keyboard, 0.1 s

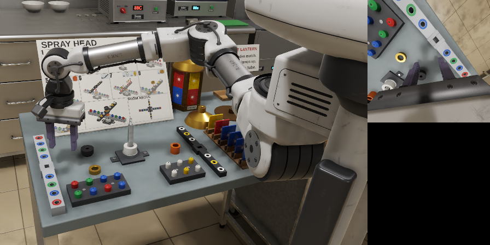R -277 522 825, 0 100 -1, -100 0 6, 47. Base. Camera 590, 4 46 89, 100 -9 0

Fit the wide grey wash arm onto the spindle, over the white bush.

> a10 f2 s12 q9
